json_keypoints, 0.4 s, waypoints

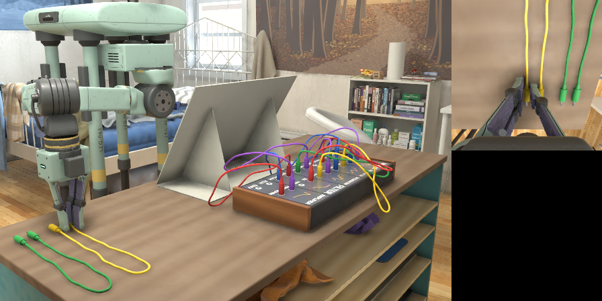R 561 -506 19, 0 0 -100, 0 -100 0, 11. Base. Camera 1338 -927 368, -64 73 -24, 76 65 0
{"arm": {"points": [561.3, -506.0, 139.0, 561.4, -490.3, 19.0, 561.3, -521.7, 19.0]}, "base": [0.0, 0.0, 0.000]}

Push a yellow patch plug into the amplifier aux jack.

{"arm": {"points": [561.4, -506.1, 156.8, 561.6, -491.2, 36.8, 561.2, -520.9, 36.8]}, "base": [0.0, -0.1, 0.000]}
